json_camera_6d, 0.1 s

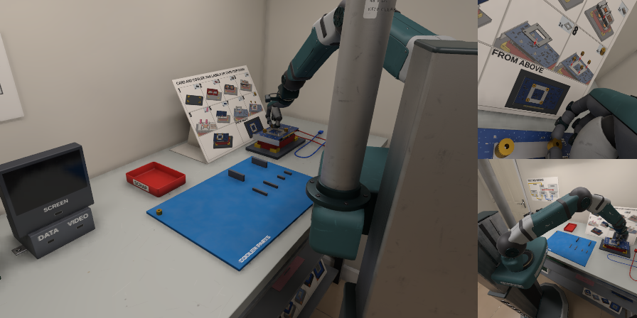R 133 -123 1221, -2 90 43, -25 -42 87, 2, tips 15 33 107, 21 56 109, 7 44 69. Base. Camera 478, 2 -90 -43
{"arm": {"position": [0.133, -0.123, 1.221], "rotation": [-0.967, 0.092, -0.239, -0.255, -0.420, 0.871], "gripper": 0.002, "thumb": [0.015, 0.033, 0.107], "index": [0.021, 0.056, 0.109], "middle": [0.007, 0.044, 0.069]}, "base": [0.000, 0.000, 0.000]}

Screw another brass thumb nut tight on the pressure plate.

{"arm": {"position": [0.133, -0.123, 1.221], "rotation": [-0.966, 0.091, -0.240, -0.256, -0.419, 0.871], "gripper": 0.000, "thumb": [0.019, 0.038, 0.105], "index": [0.020, 0.050, 0.106], "middle": [0.007, 0.044, 0.068]}, "base": [0.000, 0.000, 0.001]}
